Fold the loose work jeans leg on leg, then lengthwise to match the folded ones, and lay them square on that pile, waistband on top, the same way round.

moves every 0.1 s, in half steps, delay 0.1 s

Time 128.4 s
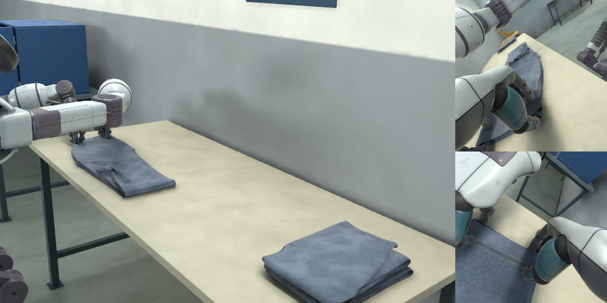C519 R351681822511598485442518579035t522531653i530586654m505586654e384618702 L322678800511598485442518579037t521472654i530414655m506414655e201650796

R506506494490500493500t500505500i500495500m500495500e486484510 L507514493488500492500t500494500i500506500m500505500
R506506494491500492500t500505500i500496500m500495500 L507514493488500492500t500494500i500506500m500505500
R506506494491500492500t500505500i500496500m500495500 L508514491490500493500t500494500i500506500m500505500
R506506494490500493500t500505500i500496501m500494500 L508514491491500492500t501494500i500506500m500505500
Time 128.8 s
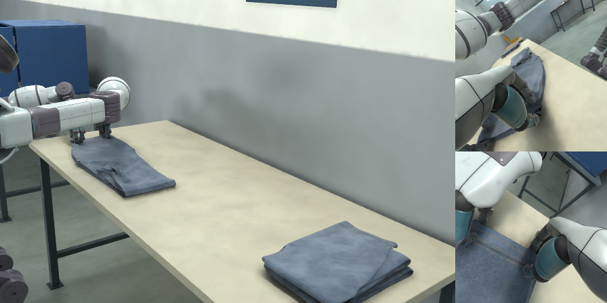C519 R352681821515597479443526578023t522536654i530579654m505580655e382616703 L323678799515597479443525578024t521465654i530422655m506421655e201652795

R507506497t500506500i500496501m500494500 Lt501495500i500506500m500506500
Rt500506499i500495500m500494499 L504512498495500497500t500495500i500507500m500506500
Rt500506500i500494500m500494500 Lt500496500i500507500m500506500
Rt500505500i500494500m500494500 Lt500495500i500507499m500506499
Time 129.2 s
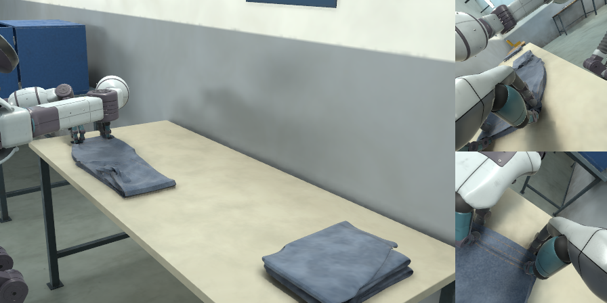C519 R353681820517595475444530577011t522542654i530574655m505574655e380615705 L324679798518595476443530577009t521458653i530429655m506427655e201654795

Rt499505500i500494500m500494500 Lt500495500i500508499m500507499
Rt499507499i500493499m500493499 Lt500499500i500507499m500507500
Rt500507499i500492499m500493499 Lm500506499
Rt500503499i500492499m501492499 Lt500497499m500504499
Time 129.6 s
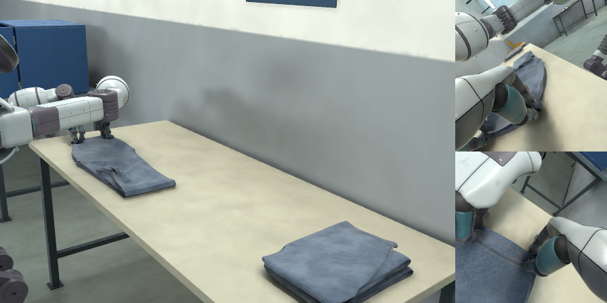C519 R353681820518595475444530577002t522546654i530568656m505568656e380615705 L324679798518595476444530577002t521456654i530434656m505433656e201654794

Rt500510497i500493497m501495498 Lt501484496i499512496m501505497
Rt502524492i499484494m501491495 Lt503473490i498519492m501509495
Rt504537485i498479490m501488493 Lt504464484i498525488m501512493
Rt504540483i498477489m501488493 Lt505465485i500526488
